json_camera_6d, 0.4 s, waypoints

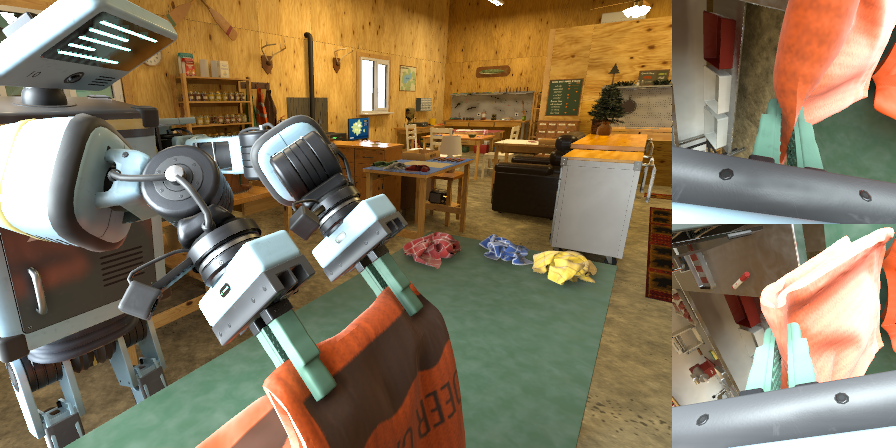R -19 135 334, 57 79 -21, -55 56 62, 8. L 80 95 457, 57 80 -21, -55 55 63, 8. Base. Camera 1374, -2 -96 -29
{"right": {"position": [-0.019, 0.135, 0.334], "rotation": [-0.609, 0.243, -0.755, -0.549, 0.558, 0.622], "gripper": 0.008}, "left": {"position": [0.080, 0.095, 0.457], "rotation": [-0.614, 0.240, -0.752, -0.551, 0.553, 0.626], "gripper": 0.008}, "base": [0.000, 0.000, 0.000]}

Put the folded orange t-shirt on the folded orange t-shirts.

{"right": {"position": [-0.045, 0.159, 0.363], "rotation": [-0.609, 0.238, -0.757, -0.549, 0.562, 0.619], "gripper": 0.007}, "left": {"position": [0.056, 0.118, 0.485], "rotation": [-0.614, 0.235, -0.754, -0.549, 0.559, 0.621], "gripper": 0.006}, "base": [0.000, 0.000, 0.000]}
